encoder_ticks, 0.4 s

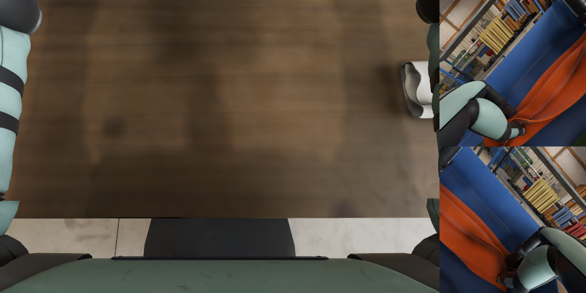R joints 113 35 -64 51 79 -75 63, 813 -83 25, 16 2 -99, 99 4 16, 4, tips 12 24 105, 18 39 104, 4 43 105. L joints 109 33 -55 51 73 -80 63, 812 83 25, 16 -2 -99, -99 3 -16, 3, tips 10 -29 105, 14 -43 105, 4 -45 104. Torso joints 70. Base. Head 0 55. Camera 255 0 255, 21 0 -98, 0 -100 0
3331,2450,1317,2627,2942,1191,2769,4,12,24,105,18,39,104,4,43,105,3291,2429,1424,2633,2874,1138,2770,3,10,-29,105,14,-43,105,4,-45,104,70,0,0,2048,2048,2673

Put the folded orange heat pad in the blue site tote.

3327,2453,1317,2632,2939,1194,2771,56,13,1,104,18,76,106,3,72,106,3287,2430,1424,2636,2871,1141,2771,58,13,-2,104,18,-77,105,4,-74,106,70,0,0,2048,2048,2673
